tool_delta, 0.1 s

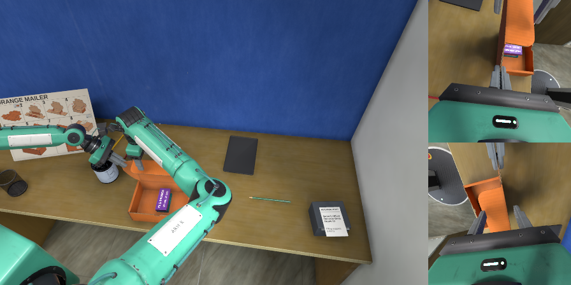R -294 852 662, -3 100 2, 15 -2 99, 64. L -391 914 691, 69 71 -12, -16 -1 -99, 2. Base. Camera 1094, -3 76 65, 100 4 0

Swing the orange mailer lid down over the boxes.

R453500484501515500496 L500500501500500500498 B500500500
